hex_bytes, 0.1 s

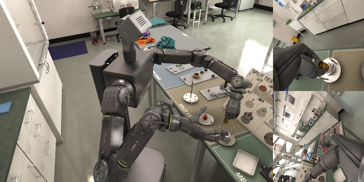R 217 443 404, 92 -4 40, 40 27 -88, 81, tips 13 -10 103, 18 89 104, 3 90 105, -11 90 102, -24 88 86. L 421 724 665, -1 100 0, 49 1 87, 10, tips 13 -24 105, 13 -55 105, 6 -37 53, -9 -35 47, -18 -35 43. Base. Camera 852, -5 60 80, 100 8 0

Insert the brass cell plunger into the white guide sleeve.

8008047FC8008008000008008008008008008008008008008008008008008008007CE7B37FE80680783BFFF800800800800800800800800800800800800800800800800800800
